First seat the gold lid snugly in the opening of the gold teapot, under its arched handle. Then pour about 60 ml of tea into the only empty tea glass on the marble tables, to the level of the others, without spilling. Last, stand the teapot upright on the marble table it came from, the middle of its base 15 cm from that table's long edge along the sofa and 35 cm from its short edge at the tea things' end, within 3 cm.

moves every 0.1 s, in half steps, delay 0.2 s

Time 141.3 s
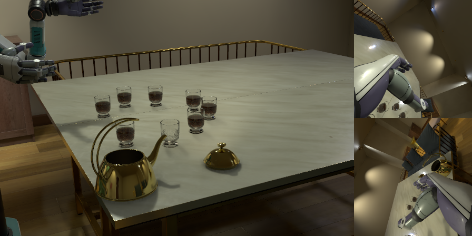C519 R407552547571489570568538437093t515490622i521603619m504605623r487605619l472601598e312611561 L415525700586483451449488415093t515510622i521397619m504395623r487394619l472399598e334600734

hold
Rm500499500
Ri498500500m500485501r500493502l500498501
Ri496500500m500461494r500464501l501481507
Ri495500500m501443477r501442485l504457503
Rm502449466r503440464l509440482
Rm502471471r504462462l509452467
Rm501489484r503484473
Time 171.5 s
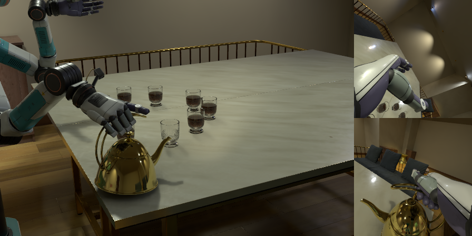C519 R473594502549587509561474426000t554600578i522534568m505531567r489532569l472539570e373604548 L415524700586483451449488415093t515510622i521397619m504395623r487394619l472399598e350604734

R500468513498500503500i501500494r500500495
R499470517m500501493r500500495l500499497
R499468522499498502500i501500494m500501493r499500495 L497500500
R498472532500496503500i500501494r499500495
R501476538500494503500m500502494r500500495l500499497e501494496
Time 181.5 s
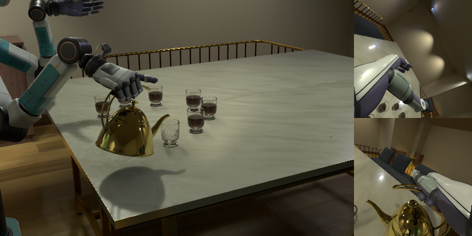C519 R475582528544589510571473435000t554600578i521531563m505527557r489524549l474528552e376602548 L415525700585483451449488415093t515510622i521397619m504395623r487394619l472399598e350604735

hold
hold
hold
R497492500
L498500503
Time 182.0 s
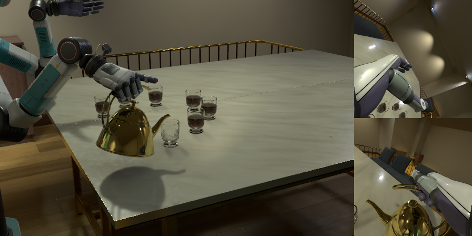C519 R475582528544589510571473435000t554600578i521531563m505527557r489524549l474528552e376602548 L415525700585483451449488415093t515510622i521397619m504395623r487394619l472399598e350604735

R499494504
R498492503499500502500
hold
hold
R497494498500500503500 L497498500
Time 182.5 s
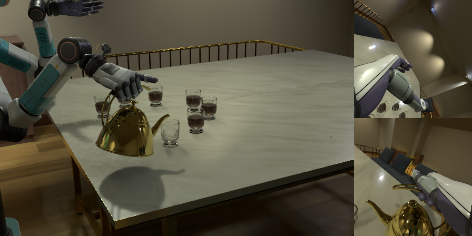C519 R476582529544589510571473436000t554600578i521531563m505527557r489524549l474528552e376602548 L415525700586483451449488415093t515510622i521397619m504395623r487394619l472399598e350604735

R495494496
hold
hold
hold
hold
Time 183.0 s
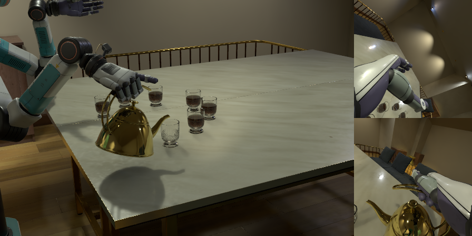C519 R476582528543590510572473435000t554600578i521531563m505527557r489524549l474528552e376601548 L415525700586483451449488415093t515510622i521397619m504395623r487394619l472399598e350604735

hold
R497492500
hold
hold
hold
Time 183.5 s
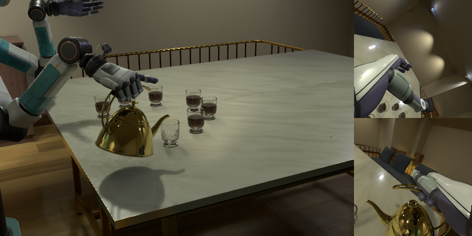C519 R476582528543590510572473436000t554600578i521531563m505527557r489524549l474528552e376601548 L415525700586483451449488415093t515510622i521397619m504395623r487394619l472399598e350604735

hold
hold
hold
hold
hold
